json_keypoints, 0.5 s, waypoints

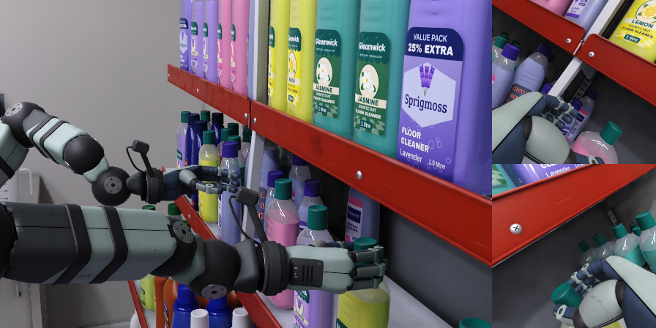R 686 -254 219, 86 50 -9, 50 -87 4, 25, tips 13 23 104, 17 61 105, 4 61 105, -11 62 102. L 602 102 218, 77 -63 -9, -64 -77 -4, 60, tips 13 -3 104, 18 -75 106, 3 -75 105, -11 -76 102. Camera 318 -917 513, 29 93 -24, 95 -30 1
{"right": {"points": [581.8, -313.6, 229.6, 674.2, -234.5, 217.7, 696.9, -273.8, 219.4], "thumb": [13.4, 22.5, 103.7], "index": [17.5, 60.6, 105.4], "middle": [3.7, 60.6, 105.0], "ring": [-10.5, 61.7, 101.9]}, "left": {"points": [509.6, 177.5, 229.4, 576.5, 70.9, 216.5, 627.5, 132.5, 219.9], "thumb": [12.6, -2.7, 104.3], "index": [17.7, -75.3, 105.6], "middle": [3.0, -75.3, 105.4], "ring": [-10.6, -75.9, 102.3]}}

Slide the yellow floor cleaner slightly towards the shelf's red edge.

{"right": {"points": [582.3, -313.4, 228.8, 673.7, -232.7, 216.7, 698.2, -275.1, 218.5], "thumb": [13.7, 21.3, 103.1], "index": [17.5, 61.5, 105.4], "middle": [3.6, 62.0, 105.3], "ring": [-10.2, 64.2, 102.0]}, "left": {"points": [509.2, 177.9, 229.4, 576.2, 71.4, 216.7, 626.9, 132.8, 220.0], "thumb": [12.6, -3.6, 104.2], "index": [17.6, -75.0, 105.6], "middle": [3.0, -75.4, 105.4], "ring": [-10.4, -76.4, 102.2]}}
